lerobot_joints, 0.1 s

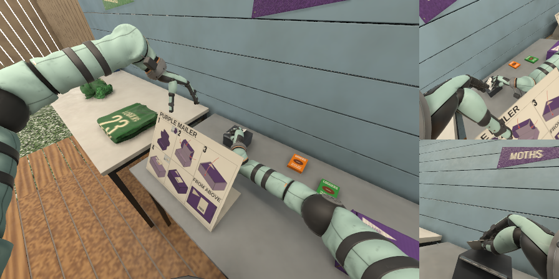R joints 65 12 -63 50 -29 -55 155, 723 5 120, 77 35 -53, 64 -39 67, 0, tips 12 37 104, 20 41 105, 3 52 104. L joints 99 65 -74 78 144 -79 23, 569 169 351, -28 -21 -94, -77 63 9, 81, tips 13 10 103, 18 -88 105, 3 -89 106. Torso joints 245. Base. Head 9 35. Camera 147 15 597, 73 13 -67, 16 -99 -2
{"right_j1.pos": 64.6, "right_j2.pos": 11.8, "right_j3.pos": -63.5, "right_j4.pos": 49.9, "right_j5.pos": -28.8, "right_j6.pos": -54.9, "right_j7.pos": 154.6, "right_grip.pos": 0, "right_thumb_x.pos": 12.2, "right_thumb_y.pos": 36.6, "right_thumb_z.pos": 103.6, "right_index_x.pos": 20.5, "right_index_y.pos": 41.2, "right_index_z.pos": 105.0, "right_middle_x.pos": 3.3, "right_middle_y.pos": 51.6, "right_middle_z.pos": 104.2, "left_j1.pos": 99.4, "left_j2.pos": 64.9, "left_j3.pos": -74.0, "left_j4.pos": 77.5, "left_j5.pos": 144.5, "left_j6.pos": -79.2, "left_j7.pos": 23.5, "left_grip.pos": 100, "left_thumb_x.pos": 12.8, "left_thumb_y.pos": 10.5, "left_thumb_z.pos": 103.2, "left_index_x.pos": 17.8, "left_index_y.pos": -88.1, "left_index_z.pos": 104.6, "left_middle_x.pos": 3.0, "left_middle_y.pos": -89.4, "left_middle_z.pos": 105.6, "t1.pos": 245.0, "forward.pos": 0.0, "left.pos": 0.0, "turn_left.pos": 0.0, "pan.pos": 9.1, "tilt.pos": 35.0}

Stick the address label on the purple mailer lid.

{"right_j1.pos": 66.1, "right_j2.pos": 16.0, "right_j3.pos": -62.0, "right_j4.pos": 57.1, "right_j5.pos": -22.1, "right_j6.pos": -56.3, "right_j7.pos": 148.4, "right_grip.pos": 1, "right_thumb_x.pos": 14.2, "right_thumb_y.pos": 44.6, "right_thumb_z.pos": 100.6, "right_index_x.pos": 16.5, "right_index_y.pos": 35.2, "right_index_z.pos": 102.0, "right_middle_x.pos": 3.3, "right_middle_y.pos": 49.2, "right_middle_z.pos": 103.5, "left_j1.pos": 99.3, "left_j2.pos": 64.8, "left_j3.pos": -74.0, "left_j4.pos": 77.4, "left_j5.pos": 144.4, "left_j6.pos": -79.2, "left_j7.pos": 23.4, "left_grip.pos": 100, "left_thumb_x.pos": 12.5, "left_thumb_y.pos": 10.9, "left_thumb_z.pos": 102.9, "left_index_x.pos": 17.9, "left_index_y.pos": -89.5, "left_index_z.pos": 104.5, "left_middle_x.pos": 3.7, "left_middle_y.pos": -89.4, "left_middle_z.pos": 104.8, "t1.pos": 245.6, "forward.pos": 0.1, "left.pos": 0.1, "turn_left.pos": 0.0, "pan.pos": 9.1, "tilt.pos": 35.0}
